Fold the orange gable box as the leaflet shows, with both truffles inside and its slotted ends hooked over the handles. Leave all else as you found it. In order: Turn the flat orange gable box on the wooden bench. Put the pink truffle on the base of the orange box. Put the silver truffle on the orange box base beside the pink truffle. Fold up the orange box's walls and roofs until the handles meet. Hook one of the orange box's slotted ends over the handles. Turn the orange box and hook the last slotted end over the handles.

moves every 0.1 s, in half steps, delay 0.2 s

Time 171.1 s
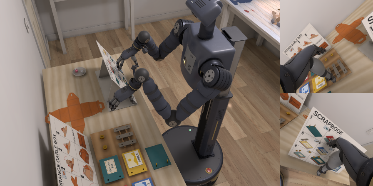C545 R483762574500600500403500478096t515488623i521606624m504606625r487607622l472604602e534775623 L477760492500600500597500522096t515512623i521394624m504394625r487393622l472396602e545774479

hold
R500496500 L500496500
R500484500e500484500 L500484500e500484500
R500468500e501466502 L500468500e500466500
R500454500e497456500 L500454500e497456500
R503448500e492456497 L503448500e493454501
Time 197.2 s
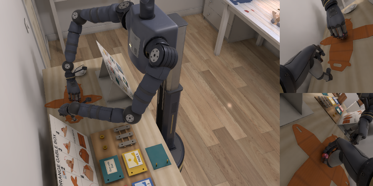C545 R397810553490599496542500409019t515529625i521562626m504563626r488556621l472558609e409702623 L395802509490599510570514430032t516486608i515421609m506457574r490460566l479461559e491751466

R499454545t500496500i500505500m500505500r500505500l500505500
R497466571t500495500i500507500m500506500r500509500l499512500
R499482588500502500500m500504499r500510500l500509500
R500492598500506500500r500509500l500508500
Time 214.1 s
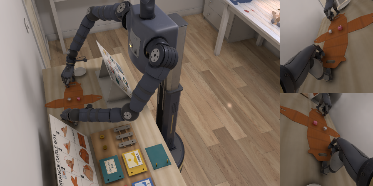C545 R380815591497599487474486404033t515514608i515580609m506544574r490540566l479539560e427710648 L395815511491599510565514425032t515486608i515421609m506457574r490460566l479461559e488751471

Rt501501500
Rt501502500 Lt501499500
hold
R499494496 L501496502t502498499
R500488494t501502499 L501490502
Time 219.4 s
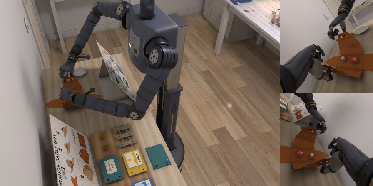C545 R382789572483588456469453417033t516514609i515580609m506544574r490540566l479539560e436706657 L390789531465588531565547440033t516486609i515421609m506457574r490460566l479461559e496756475

R490516559504488499500 L514516440497514497500
R492486546506490498500 L511484451496510495500
R496458532506494498500 L505456466496504495500
R498452513506498500500 L502452487496500495500
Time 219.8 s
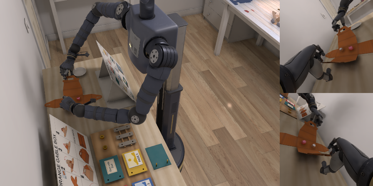C545 R380795585488589457476455414033t516514608i515580609m506544574r490540566l479539560e435707656 L393795518469589533560545434032t516486608i515421609m506457574r490460566l479461559e497754467

R502462496504500499500 L501464504497500497500
R501480492 L499480508
hold
hold
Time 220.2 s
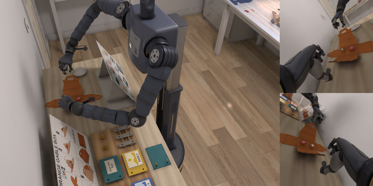C545 R380786589490591460477459412033t516514608i515580609m506544574r490540566l479539560e436699660 L394786515473591531561541432032t515486608i515421609m506457574r490460566l479461559e496752462

hold
R502498499
Rt500499502i500502504m500500504
Rt503492511i501513512m499501519r500499513l501499504
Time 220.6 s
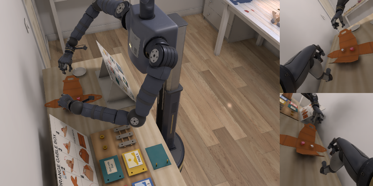C545 R380786588490591460477459412033t516514608i515580609m506544574r490540566l479539560e436699660 L394786515473591531561541432032t515486608i515421609m506457574r490460566l479461559e496752462

Rt501483515i502525513m498528544r498510539l501501526
Rt496478512i503523509m498552545r497539553l497524546
Rt498482505i505510504m499554530r496564541l492558540
Ri504502501r499558517l491560518
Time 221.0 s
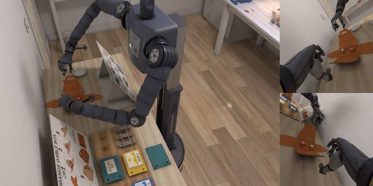C545 R380786588490591460477459412072t517498623i517604623m504566617r488549605l480540586e436699660 L394786515473591531561541432032t515486608i515421609m506457574r490460566l479461559e496752462

Rt501497499i503499501m500514500l496538499
Rt500499499i501501500m500510499l501513495
Rl501505498
Rt499499500l501505498 Lt508494503i500495502m500500504
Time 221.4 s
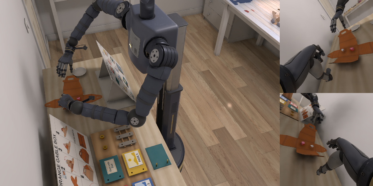C545 R380786588490591460477459412096t516489623i521606624m504602625r487606622l472598605e436699660 L394786515473591531561541432032t515486608i515421609m506457574r490460566l479461559e496752462

Rt500500501m500501500 Lt534478503i501474506m499495524r500502510l500500502
Rl500503498 Lt551457493i505453500m497457550r497481544l498497523
Rt500500501 Lt546440477i508450491m498404533r492432551l490468544
Rt500499500 Lt517435466i508465485m498398503r493399522l482430533
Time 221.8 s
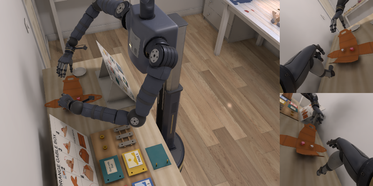C545 R380786588490591460477459412096t515488623i521606624m504606625r487606622l473602604e436699660 L394786515473591531561541432030t536475613i515405615m506456589r490462572l479461561e496752462

Lt492449470i507483488m502430478l483420502
Lt488471479i504493493m501484490r499459481l489453489
Lt490489492i503500500r500489490
Lt493504508i503507507m500538519r501513509l500502502
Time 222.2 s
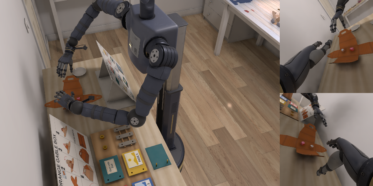C545 R380786588490591460477459412096t515487623i521606624m504606625r487606622l473602604e436699660 L394786515473591531561541432033t566404578i525360601m504350606r483365607l461389596e496752462

L500500500t489513517i502520516m501587504r504566516l503530513
Lt481520519i502524517m501600462r507599484l512570498
Lt479516512m501569443r506582448l516574466
Lt483509504r504538441l508547452
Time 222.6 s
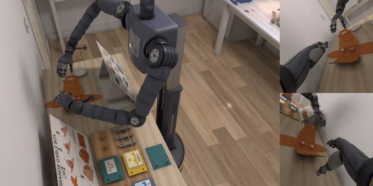C545 R380786588490591460477459412096t515487623i521606624m504606625r487606622l473602604e436699660 L394786515473591531561541432000t550410589i528376614m505438614r486424618l469416604e496752462

Lt490505501i500506503r501505467l505512464
Lt496503501i500506503m500500493l503499487
Lt500503501m500499495r500500497l502499495
L502500499t501502501
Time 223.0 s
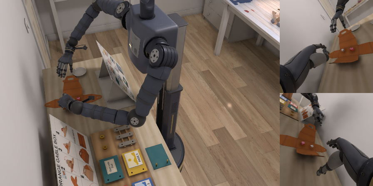C545 R380786588490591460477459412096t515487623i521606624m504606625r487606622l473602604e436699660 L394786515473591531561541432000t533419593i529387619m505461569r490462560l477463558e496752462

R504502499500498500500 L518500490499496498500
R507506496500494500500 L539500477499488498500t499501500
R512508492498490501500 L559502465499482498500
R515508490496488501500 L574504457497478497500
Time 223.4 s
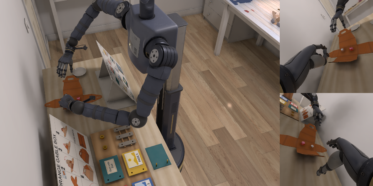C545 R380786588491591460478459411096t515487623i521606624m504606625r487606622l473602604e436699660 L397786514473592530563540433000t533422595i529390621m505460564r490463559l478463554e498752461

R519512489496488501500 L574508460497476497500
R518514487496486501500 L565514468497474497500
R515512487497486500500 L542530485497476497500
R514512485497488500500 L518548500497478497500
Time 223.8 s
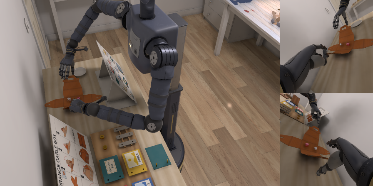C545 R384789586494590457487456411096t515487623i521606624m504606625r487606622l473602604e435701658 L412787505470592523574538444000t532422594i529391621m505460564r490463559l478463554e516755456

R513512484497490500500 L507564508497482497500
R510510484497492500500 L507572508497484497500e520518551
R508508482497492500500 L506556513499486498500e516516552
R508506482 L503530521499490498500e509514550
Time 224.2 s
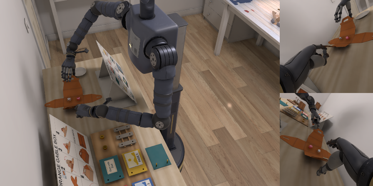C545 R387791582497589454495454411096t515487623i521606624m504606625r487606622l473602604e433704656 L416799504469593517583535456000t532422594i529391621m505460564r490463559l478463554e527759463

R505504485500496500500 L498510523499492498500
R502504490 L497502524
R500502494 L496500517
hold
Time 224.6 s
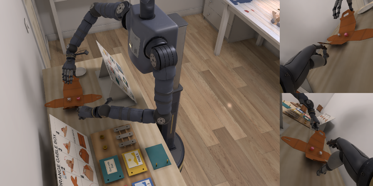C545 R388792579499588453498453412096t515487623i521606624m504606625r487606622l473602604e432706654 L417805509469594514586534462000t532422594i529391621m505460564r490463559l478463554e529762474

hold
hold
hold
hold
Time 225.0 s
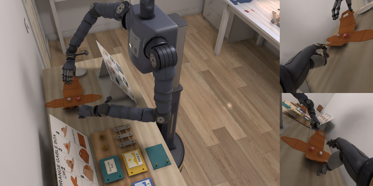C545 R388793578499588453498453412096t515487623i521606624m504606625r487606622l473602604e432707654 L416805510469594514586534462000t532422594i529391621m505460564r490463559l478463554e529763476

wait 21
R502492493 L499494511e497500500
R504482483 L497486521e493500498
R506476471 L495478525e490498495
R507474462498500501500 L495474525e489498496
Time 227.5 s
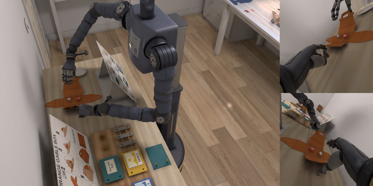C545 R389791577499588453498453412096t515487623i521606624m504606625r487606622l473602604e432706654 L416804512469594514586534462000t532422594i529391621m505460564r490463559l478463554e528762476

R507474459 L495474525e490502506
R507476459 L495476528e492504518
R509478458 L495478534e487502516
R510480457 L493480538e484500512
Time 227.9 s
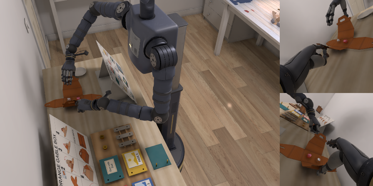C545 R390786569499588453499453412096t515487623i521606624m504606625r487606622l473602604e431705654 L415799517469594514586534462000t532422594i529391621m505460564r490463559l478463554e526762476

R509482455 L491482542e483502520
R509486455t500501500 L491484545i500499500e486504533
R509490452 L491490548e489504539
R509494455 L492496546e489502539
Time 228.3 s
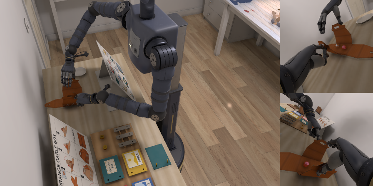C545 R392782560499588453498453412096t515487623i521606624m504606625r487606622l473602604e429704653 L413794526469594514586534462000t532422594i529391621m505460564r490463559l478463554e523763480

R507498465t500502501 L494498536e492502531
R505500475t500503501 L495500525e494500521
Rt500502501 Le496500511
R502500496t500501500
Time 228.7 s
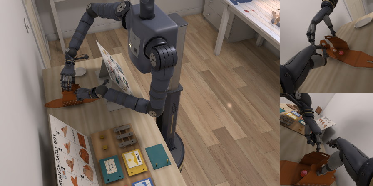C545 R394781551499588453498453412096t515488623i521606624m504606625r487606622l473602604e427705650 L411794535469594514586534462000t532422594i529390622m505460564r490463559l478463554e520764488

hold
hold
hold
Rt500502500
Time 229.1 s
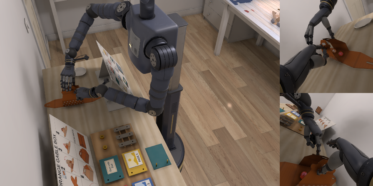C545 R394781550499588453499453412096t515489623i521606624m504606625r487606622l473602604e426706649 L411794536469594514586534462000t532422594i529390622m505460564r490463559l478463554e520764489

Rt500502501
Li501499499
Rt500501500
Rt500499499
hold
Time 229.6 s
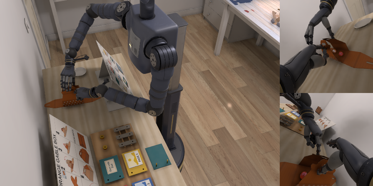C545 R394781550499588453499453412096t515490624i521606624m504606625r487606622l473602603e426706649 L411794536469594514586534462000t532422594i529390621m505460564r490463559l478463554e520764489

hold
Rt500499500 Li500501500
Rt500499500
Li500501501
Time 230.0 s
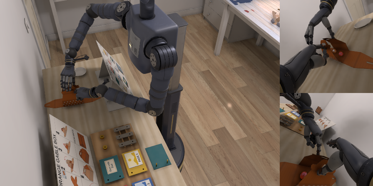C545 R394781550499588453499453412096t515488622i521606624m504606625r487606622l473602603e426706649 L411794536469594514586534462000t532422594i529390621m505460564r490463559l478463554e520764489

Rt501501500
hold
hold
hold
Rt500501500
Rt500502500 Li499500500
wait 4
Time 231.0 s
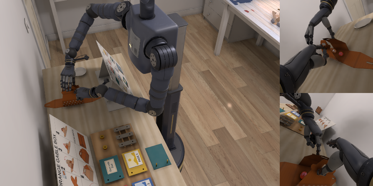C545 R394781550499588453499453412096t515490622i521606624m504606625r487606622l473603603e426706649 L411794536469594514586534462000t532422594i528390622m505460564r490463559l478463554e520764489

Li501500500
L500500503500498500500
R500500497500498500500 L499500508
R500500494500496500500 L499502514500498500500
R502502487 L497504518500498500500
R504504480 L496506520i500499499
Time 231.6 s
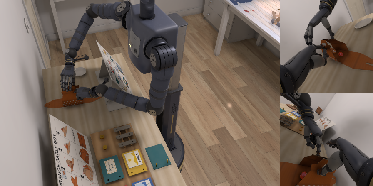C545 R394781550500588453499453412096t515490622i521606624m504606625r487606622l472603603e426706649 L411794537468594514586534463000t532422594i529391622m505460564r490463559l478463554e520764491

R503506476 L496506520e492498509
R503506476 L496506520i501499499e490498503
R503504485 Le493500501
L498502504i501500500
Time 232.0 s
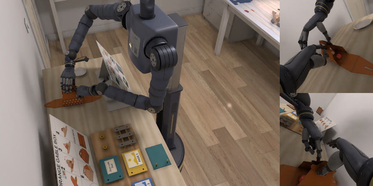C545 R395782546500588453500453412096t515490622i521606624m504606625r487606622l472603603e424707646 L410795541468594513587535464000t532422594i528390621m505460564r490463559l478463554e519763494

hold
Li501501501
hold
Li502500500
Li502499500
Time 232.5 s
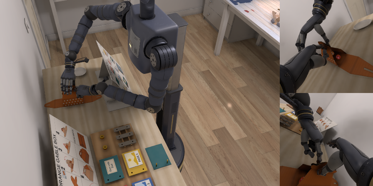C545 R395782544500588453500453412096t515489622i521606624m504606625r487606622l472603603e424708646 L410795542468594513587535464000t532422594i528391621m505460564r490463559l478463554e519763494

hold
hold
Li501499499
Li501498499
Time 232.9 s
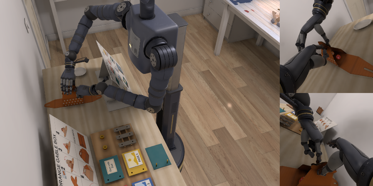C545 R395782544500588453500453412096t515489622i521606624m504606625r487606622l472603603e424708646 L410795542468594513587534464000t532422594i529391622m505460564r490463559l478463554e518763494

Rt501501500
hold
hold
hold
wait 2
